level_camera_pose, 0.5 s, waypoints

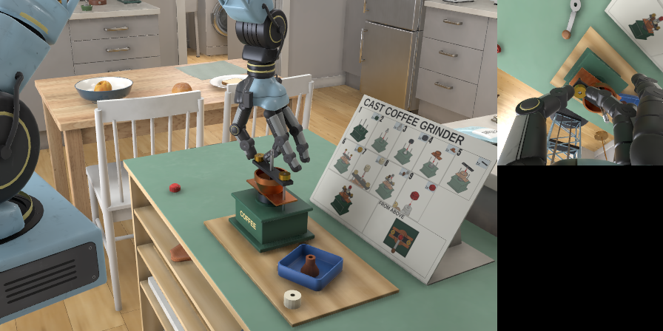R 27 476 1193, 0 100 -1, 88 0 -47, 18, tips 0 -22 176, 30 96 176, 0 19 178, -30 101 174. Camera 1445, 0 39 92, 100 0 0
R507619548500600499588500453018t500500500i500500500m500500500r500500500

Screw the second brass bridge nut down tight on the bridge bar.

R506619548500600499595499469020t500499500m500501500r500501501
